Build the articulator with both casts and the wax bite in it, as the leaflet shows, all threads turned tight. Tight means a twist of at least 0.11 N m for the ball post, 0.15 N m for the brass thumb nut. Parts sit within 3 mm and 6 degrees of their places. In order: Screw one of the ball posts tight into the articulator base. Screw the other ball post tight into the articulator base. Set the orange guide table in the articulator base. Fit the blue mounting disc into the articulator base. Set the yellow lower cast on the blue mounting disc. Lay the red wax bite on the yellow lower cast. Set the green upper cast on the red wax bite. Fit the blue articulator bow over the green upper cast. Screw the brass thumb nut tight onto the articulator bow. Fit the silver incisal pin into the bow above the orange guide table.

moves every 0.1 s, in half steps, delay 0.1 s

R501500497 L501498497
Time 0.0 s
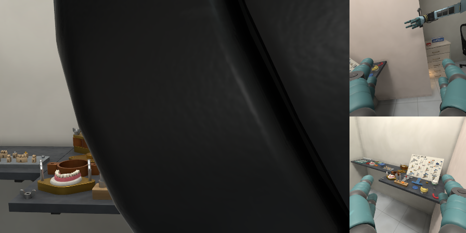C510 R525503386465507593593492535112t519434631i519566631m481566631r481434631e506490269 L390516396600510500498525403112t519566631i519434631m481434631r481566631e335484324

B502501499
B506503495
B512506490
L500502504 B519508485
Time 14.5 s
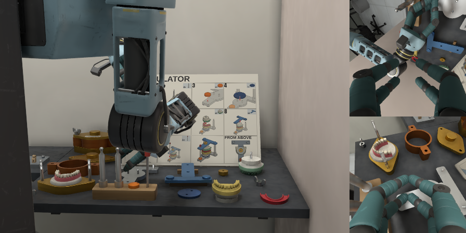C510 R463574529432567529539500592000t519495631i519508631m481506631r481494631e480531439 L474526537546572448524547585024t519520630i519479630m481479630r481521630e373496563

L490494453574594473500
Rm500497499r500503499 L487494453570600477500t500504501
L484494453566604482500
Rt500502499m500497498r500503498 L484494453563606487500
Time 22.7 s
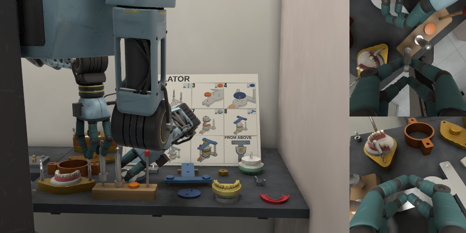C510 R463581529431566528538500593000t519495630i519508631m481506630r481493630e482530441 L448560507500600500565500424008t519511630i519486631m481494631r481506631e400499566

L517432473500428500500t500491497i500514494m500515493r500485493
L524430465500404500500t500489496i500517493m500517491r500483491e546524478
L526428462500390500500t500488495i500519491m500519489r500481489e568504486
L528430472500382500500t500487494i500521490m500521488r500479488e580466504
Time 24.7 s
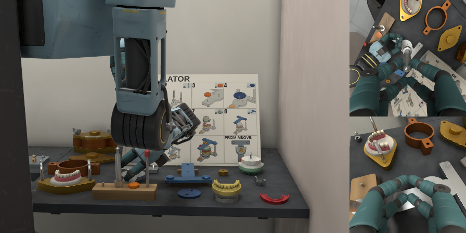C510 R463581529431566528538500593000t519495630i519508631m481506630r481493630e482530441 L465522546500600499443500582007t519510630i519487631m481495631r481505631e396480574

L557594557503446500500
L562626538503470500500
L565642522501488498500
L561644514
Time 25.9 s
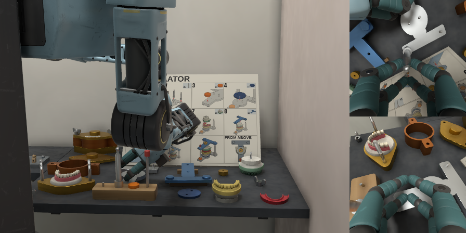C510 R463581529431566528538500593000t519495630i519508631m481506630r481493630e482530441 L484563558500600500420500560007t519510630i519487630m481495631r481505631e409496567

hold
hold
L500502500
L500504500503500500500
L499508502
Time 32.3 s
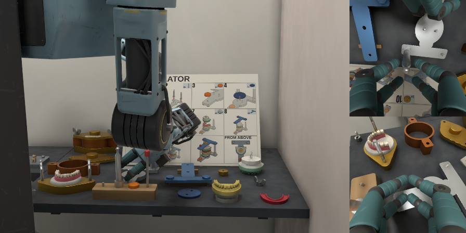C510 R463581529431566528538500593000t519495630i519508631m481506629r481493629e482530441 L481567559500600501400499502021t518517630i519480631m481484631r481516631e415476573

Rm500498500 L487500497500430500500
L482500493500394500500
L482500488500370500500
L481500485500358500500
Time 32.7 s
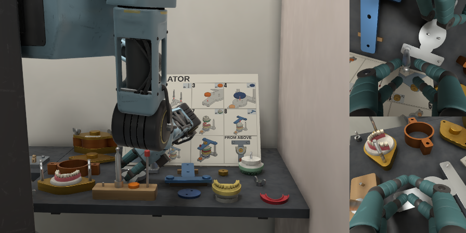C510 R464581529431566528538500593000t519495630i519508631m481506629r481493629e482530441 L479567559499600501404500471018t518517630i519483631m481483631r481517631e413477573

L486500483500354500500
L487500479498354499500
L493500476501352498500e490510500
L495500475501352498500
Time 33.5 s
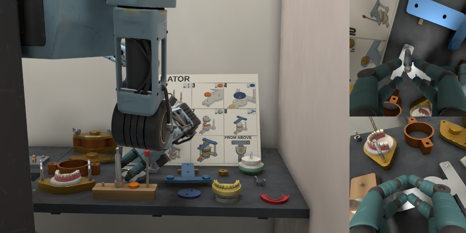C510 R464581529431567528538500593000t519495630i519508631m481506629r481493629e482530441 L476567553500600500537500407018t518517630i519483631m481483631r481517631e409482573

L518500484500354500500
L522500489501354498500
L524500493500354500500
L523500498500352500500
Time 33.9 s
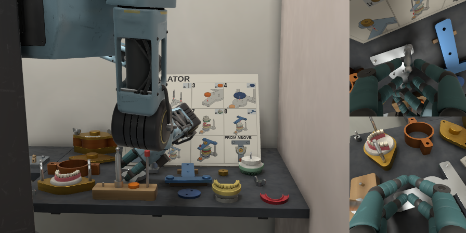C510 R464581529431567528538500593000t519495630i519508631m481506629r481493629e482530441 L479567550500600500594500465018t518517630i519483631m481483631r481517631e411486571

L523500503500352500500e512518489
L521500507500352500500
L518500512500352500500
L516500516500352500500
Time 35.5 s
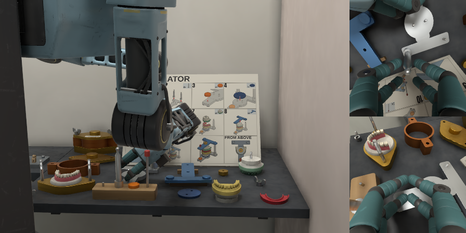C510 R464581529431566528538500593000t519495630i519508631m481506629r481493629e482530441 L483567558500600500410500544018t518517630i519483631m481483631r481517631e408498566

hold
hold
L502500501500500497500
L500500503
L500500503
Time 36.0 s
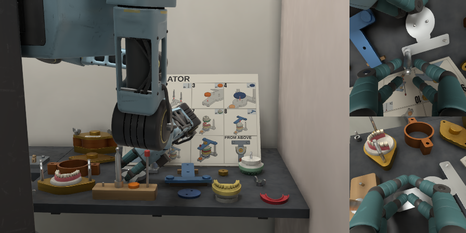C510 R464581529431566528538500593000t519495630i519508631m481506629r481493629e482530441 L483567558500600500410500543018t518517630i519483631m481483631r481517631e408498566

hold
hold
Lt500496500i500504500m500505500r500495500
hold
Li500504500m500505500r500495500
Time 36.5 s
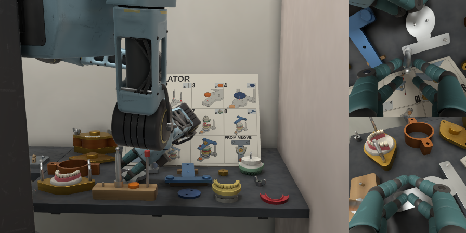C510 R464581529431566528538500593000t519495630i519508631m481506629r481493629e482530441 L483567559501600500410501543017t518517630i519483631m481484631r481516631e408498566

Lt500496500i500504500m500505500r500495500
Lt500501500i500499500m500505500r500495500
Li500499500m500505500r500495500
Lm500505500r500495500
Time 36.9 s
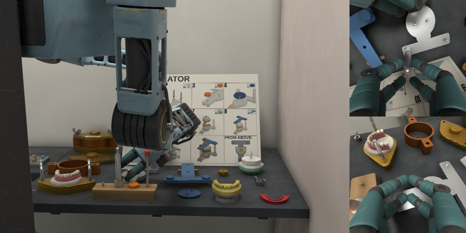C510 R464581529431566528538500593000t519495630i519508631m481506629r481493629e482530441 L483567559501600500410501543011t518513631i519486631m481490631r481510631e408498566

Li500501500m500501500r500499500
Lt500494498i500510496m500508496r500492496
Lt500496501i500505500m500503500r500497500
Lt500499501i500499500
Lt500497499i500507498m500508497r500492497
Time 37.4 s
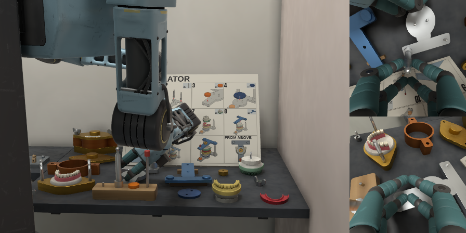C510 R464581529431566528538500593000t519495630i519508631m481506629r481493629e482530441 L483567559501600500410501543011t518513631i519486631m481493631r481507631e408498566

Lt500491495i500517492m500516491r500484491
Lt500487493i500523488m500522486r500478486
L501500498500504500500i500522489m500521487r500479487
L504498498500524500500t500487494m500522487r500478487
L508498494500552500500
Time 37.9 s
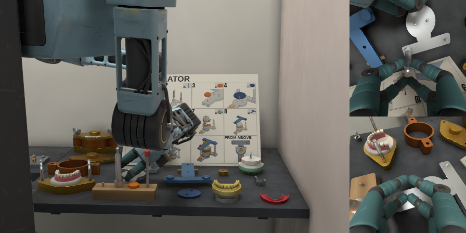C510 R464581529431566528538500593000t519495630i519508631m481506629r481493629e482530441 L483567559501600500410501543008t518512630i519488630m481495631r481505631e408498566

L512498489500588500500
L513498485500618500500
L511498480500636500500
L508498478500644500500
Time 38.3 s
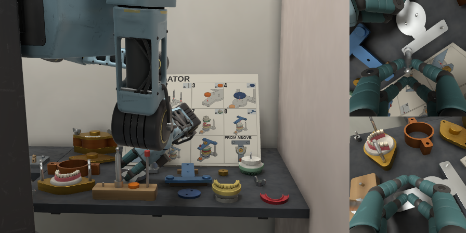C510 R463581529431566528538500593000t519495630i519508631m481506629r481493629e482530441 L485567558501600500434501576008t518512630i519488630m481495631r481505631e410496566

L505498475500646500500
L499498476500648500500
Rt500503499 L495498475500648500500
L489498478500648500500
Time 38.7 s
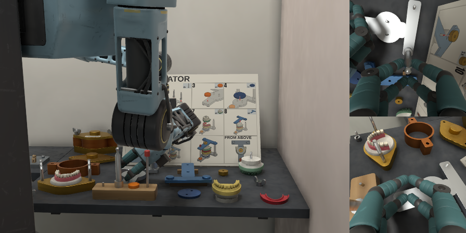C510 R463581529431566528538500593000t519495630i519508631m481506629r481493629e482530441 L486567554500600499511501599008t518512630i519488630m481495631r481505631e412494567

L485498480502648501500
Rt500502499 L483500483500648500500
L479498488500646500500e497474513
L478498492500646500500e494472513
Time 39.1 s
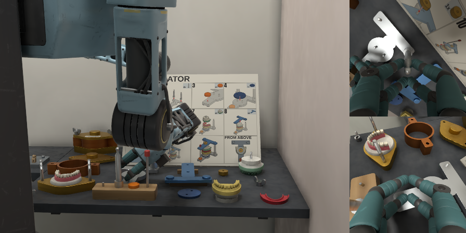C510 R464581529431566528538500593000t519495630i519508631m481506629r481493629e482530441 L483567550500600500587500549008t518512630i519488630m481495631r481505631e412490569

L476498498500646500500e494472513
L477498502500648500500
L476500507500648500500
L478500511500648500500
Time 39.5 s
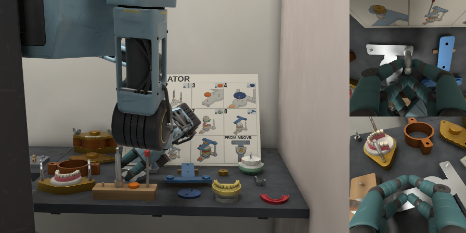C510 R464581529431566528538500593000t519495630i519508631m481506629r481493629e482530441 L480567550500600500598500479008t518512630i519488630m481495631r481505631e411486571

L483498514500648500500
L488498518500648500500
L491498521500648500500
L495500522500646500500
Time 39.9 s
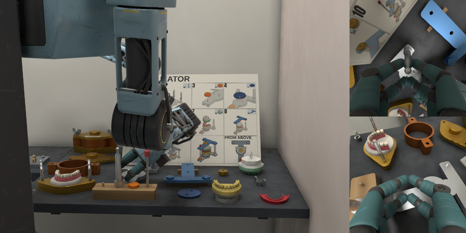C510 R463581529431566528538500593000t519495630i519508631m481506629r481493629e482530441 L477567552500600500549500413008t518512630i519488630m481495631r481505631e410483572

L499498523500646500500
L505500522500648500500e510478503
L509498520500648500500e516476503
L513500519500648500500
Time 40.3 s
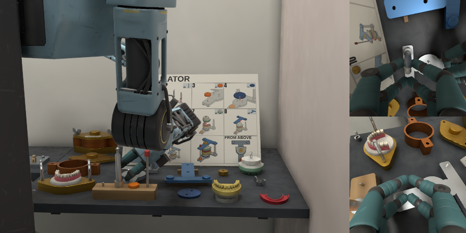C510 R463581529431566528538500593000t519495630i519508631m481506629r481493629e482530441 L477567557500600500459500409008t518512630i519488630m481495631r481505631e411478573

L517498514500648500500
L520498511500644500500
L518498507500622500500
Ri500497498 L514500501500596500500
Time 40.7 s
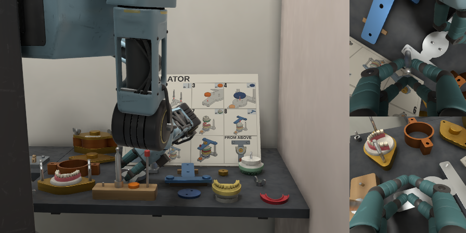C510 R463581529431566528538500593000t519495630i519508631m481506629r481493629e482530441 L479567559500600500409500460008t518512630i519488630m481495631r481505631e413477573

L508500499500558500500
hold
L501498498500510500500
hold
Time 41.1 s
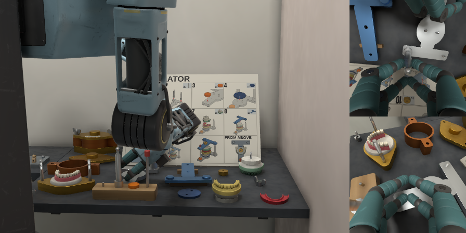C510 R464581529431566528538500593000t519495630i519508630m481506629r481493629e482530441 L481567559500600500400500501008t518512630i519488630m481495631r481505631e415476573

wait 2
Lt500493498i500511496m500511495r500489495
Lt500499500i500499500m500500501r500501500
Lt500502500i500498500m500498500r500502500
Lt500504500i500496500m500496500r500504500
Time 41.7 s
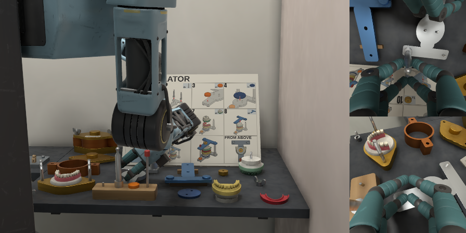C510 R463581529431566528538500593000t519495630i519508630m481506629r481493629e482530441 L481567559500600500400500502010t518513630i519487631m481494631r481507631e415476573

L500500500
hold
Lt500499500i500499500m500492500r500508500
Lt500499500
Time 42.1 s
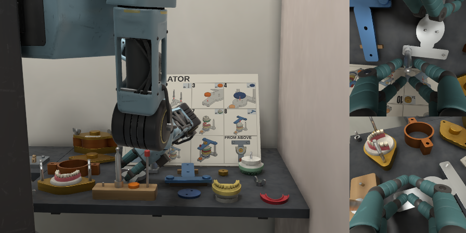C510 R464581529431566528538500593000t519495630i519508630m481506629r481493629e482530441 L481567559500600500400500502017t518517630i519484631m481490631r481510631e415476573

L497500497500486500500t500500501
L493500499500462500500
L487500497500430500500
L484500494500396500500m500499500
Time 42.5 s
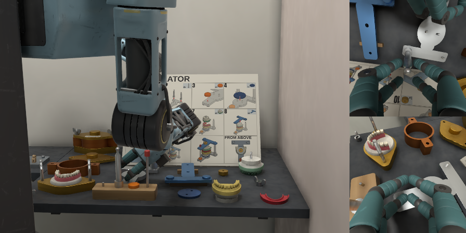C510 R464581529431566528538500593000t519495630i519508630m481506629r481493629e482530441 L481567559500600500400500491017t518517631i519483631m481484631r481516631e415476573

L480500489500372500500
L481500485500358500500
L484500484501354498500
L488500480500352500500
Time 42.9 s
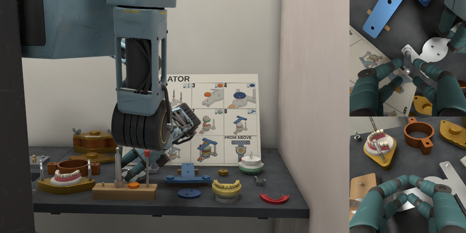C510 R464581529431566528538500593000t519495630i519508630m481506629r481493629e482530441 L478567558500600500430500428017t518517631i519483631m481483631r481517631e411478573

L492500478500352500500e494514498
L496500476500352500500e497512497
L501500477500352500500
L506498477500352500500
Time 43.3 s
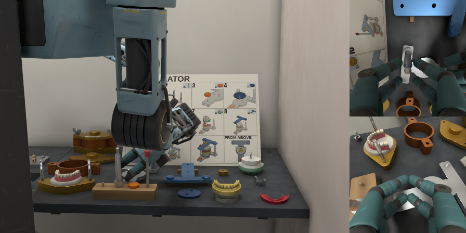C510 R464581529431566528538500593000t519495630i519508630m481506629r481493629e482530441 L476567554500600500507500400017t518517631i519483631m481483631r481517631e410480573

L511500478500352500500
L515500481500354500500
L518500484500354500500
L522500489500354500500
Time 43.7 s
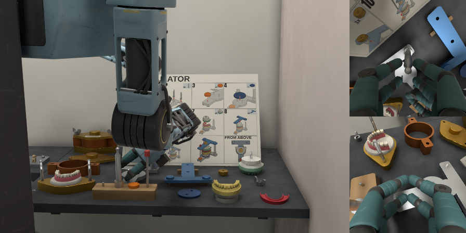C510 R464581529431567528538500593000t519495630i519508630m481506629r481493629e482530441 L478567551500600500579500438017t518517631i519483631m481483631r481517631e410484572

L522500492500352500500
Rr500502500 L523500498500352500500
L524500502500352500500e513516490
L522500508500352500500e510516490
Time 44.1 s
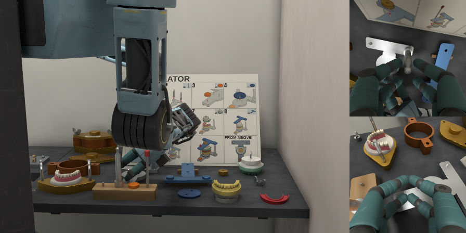C510 R464581529431566528538500593000t519495630i519508630m481506629r481493629e482530441 L482567550500600500599500517017t518517631i519483631m481483631r481517631e412488570

L518500512500352500500
L516500516500352500500
L510500519500354500500
L508500522500354500500
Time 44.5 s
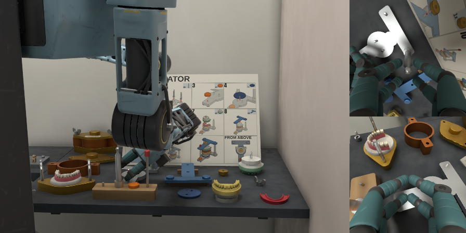C510 R464581529431566528538500593000t519495630i519508630m481506629r481493629e482530441 L485567552500600499553501585017t518517631i519483631m481483631r481517631e413491568

L502500523500354500500
L498500522500352500500
L493500521500352500500
L489500520500352500500
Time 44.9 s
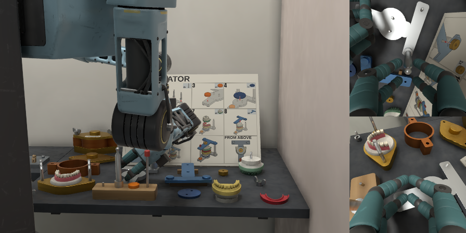C510 R464581529431566528538500593000t519495630i519508630m481506629r481493629e482530441 L485567556501600499473501596017t518517631i519483631m481483631r481517631e412495567

L486500517500366500500
L487500513500390500500
L489500507502424501500
L495500503500458500500
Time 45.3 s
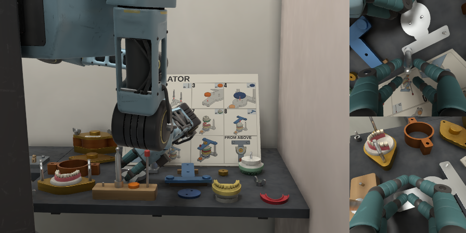C510 R464581529431566528538500593000t519495630i519508630m481506629r481493629e482530441 L483567559501600500413501549017t518517631i519483631m481483631r481517631e408498566

L499498502500482500500
L500500500
hold
hold
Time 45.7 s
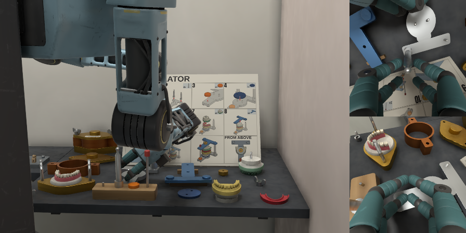C510 R464581529431566528538500593000t519495630i519508630m481506629r481493629e482530441 L483567559501600500409501542017t518517631i519483631m481483631r481517631e408498566

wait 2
Lt500494500i500504500m500505500r500495500
hold
Lt500494500i500504500m500505500r500495500
Lt500500499i500502500m500506500r500495500
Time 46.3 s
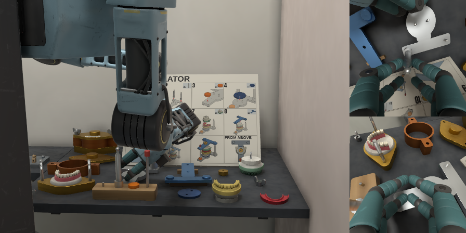C510 R464581529431566528538500593000t519495630i519508630m481506629r481493629e482530441 L483567559501600500409501542011t518513632i519486631m481487631r481513631e408499565

Lt500500499i500499500m500505500r500495500
Lm500505500r500495500
Lm500506500r500495500
Li500502499m500502499r500499499
